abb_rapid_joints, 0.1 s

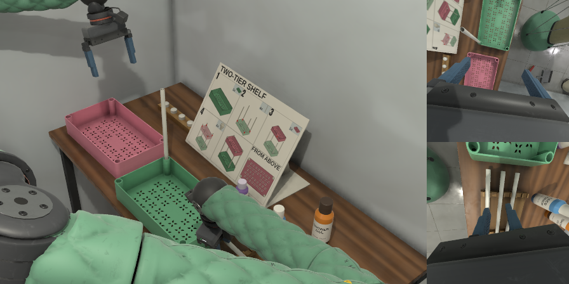R joints 66 38 -101 120 47 -72 -17, 592 -45 849, 23 10 -97, 93 28 25, 32. L joints 54 81 -54 117 99 -83 -55, 619 457 1126, 0 -30 -95, -100 0 0, 110. Torso joints 810. Base. Camera -27 -769 1879, 51 62 -60, 78 -63 0
T_ROB_R: MoveAbsJ [66.4,38.5,-101.0,120.3,46.5,-72.1,-16.8], vmax, fine, tool0;
T_ROB_R: g_MoveTo 32.4;
T_ROB_L: MoveAbsJ [54.1,80.5,-53.9,117.4,99.3,-82.7,-55.5], vmax, fine, tool0;
T_ROB_L: g_MoveTo 110.0;
Set_torso [809.8];
Set_base [0.0,0.0,0.0];

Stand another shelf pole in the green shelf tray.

T_ROB_R: MoveAbsJ [65.6,39.4,-99.7,118.9,52.4,-74.9,-12.9], vmax, fine, tool0;
Set_base [0.1,0.1,0.0];
